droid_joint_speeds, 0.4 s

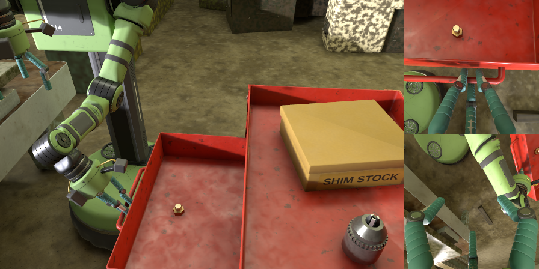R joints 101 7 -80 85 -80 102 -100, 439 40 945, 0 0 -100, 0 100 0, 102. L joints 36 -15 8 67 127 100 112, 542 268 677, -1 58 -82, 87 41 29, 19. Torso joints 590. Camera 1024 545 1304, -78 -13 -62, -14 99 -3

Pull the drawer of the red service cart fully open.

[0.00, 0.01, 0.00, 0.01, 0.00, 0.00, 0.00, 0.00, 0.01, 0.01, -0.08, -0.02, 0.05, 0.05, 0.05, 1.00, -0.002]
